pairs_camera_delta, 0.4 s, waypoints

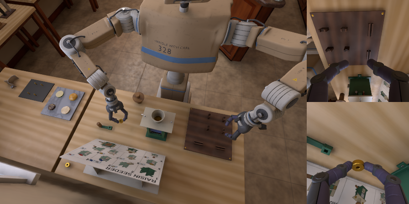R -194 109 930, 15 73 67, 95 -30 12, 19, tips 0 -18 146, 0 18 146. L 355 131 750, -18 42 89, -23 86 -45, 35, tips 0 26 146, 0 -26 147. Base. Camera 913, -4 -47 -88

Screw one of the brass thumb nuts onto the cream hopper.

R: position x=+41 y=-38 z=-110 rotation rx=+0.5 ry=-6.0 rz=-10.2 grip=-15 thumb thumb_x=+0 thumb_y=+16 thumb_z=-6 index index_x=+0 index_y=-24 index_z=-11 | L: position x=+0 y=+0 z=+0 rotation rx=+0.0 ry=-0.1 rz=+0.0 grip=+1 thumb thumb_x=+0 thumb_y=+0 thumb_z=+0 index index_x=+0 index_y=+0 index_z=+0
